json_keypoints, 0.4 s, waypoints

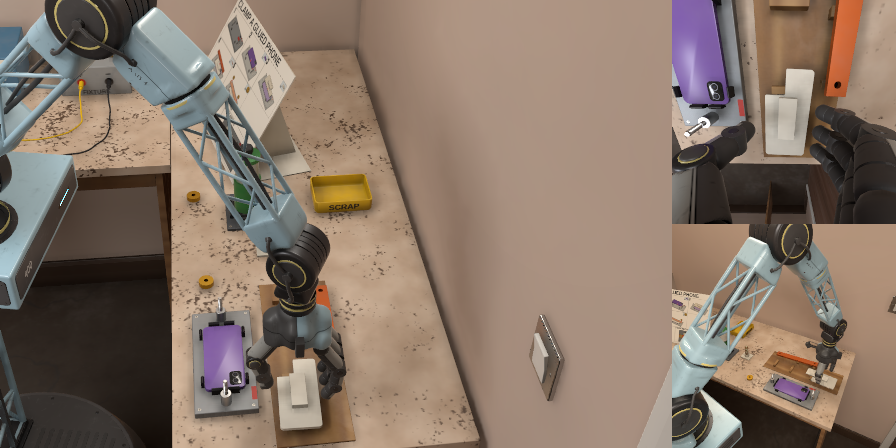R 655 -150 919, 0 0 -100, 99 17 0, 78, tips 0 -52 176, 30 49 178, 0 50 178, -30 50 178. Camera 750 -1173 2114, -3 77 -64, 100 7 4
{"arm": {"points": [655.1, -149.5, 1038.6, 606.5, -158.0, 918.7, 703.1, -141.2, 918.5], "thumb": [0.0, -51.7, 175.8], "index": [30.3, 49.4, 178.5], "middle": [0.0, 49.6, 178.3], "ring": [-30.3, 50.1, 178.0]}}

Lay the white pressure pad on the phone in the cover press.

{"arm": {"points": [652.0, -145.4, 1010.7, 604.7, -154.0, 890.4, 700.7, -137.3, 890.9], "thumb": [0.0, -51.0, 175.8], "index": [30.3, 49.0, 178.5], "ring": [-30.3, 50.3, 178.0]}}
